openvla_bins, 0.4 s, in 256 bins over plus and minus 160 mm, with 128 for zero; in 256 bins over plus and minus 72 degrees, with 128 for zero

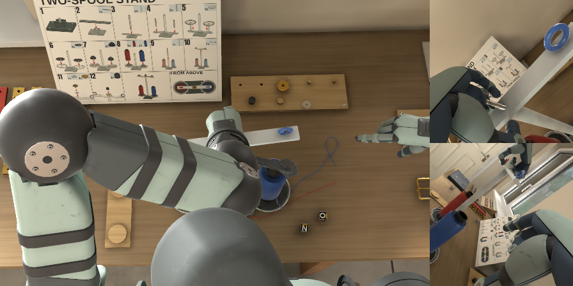R 310 6 916, -41 24 88, -89 -30 -33, 61, tips 13 -11 103, 13 89 104, 5 36 63, -8 34 55. L 28 -2 851, 3 34 94, 13 93 -34, 23, tips 14 -14 91, 14 -64 91, 5 -36 62, -8 -34 55. Base. Camera 1935, -1 -35 -94

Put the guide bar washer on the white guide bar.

120 114 166 126 136 133 120 128 143 119 128 118 123 128 128 128 128 128 128 126 108 99 129 130 130 75 128 128 128 128 128 128 128 128 128 128 128 128 128 128 128
